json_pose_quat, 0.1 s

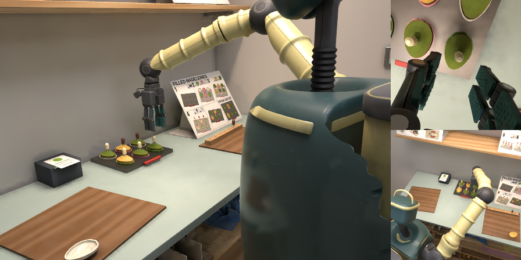R 868 -112 130, 1 0 -100, 24 -97 0, 51. Base. Camera -312 592 514, 76 -58 -29, -62 -78 -5
{"arm": {"position": [0.868, -0.112, 0.130], "rotation": [0.002, 0.992, 0.123, 0.003], "gripper": 0.051}, "base": [0.000, 0.000, 0.000]}

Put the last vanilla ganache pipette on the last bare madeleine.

{"arm": {"position": [0.828, -0.123, 0.164], "rotation": [0.002, 0.992, 0.123, -0.002], "gripper": 0.091}}
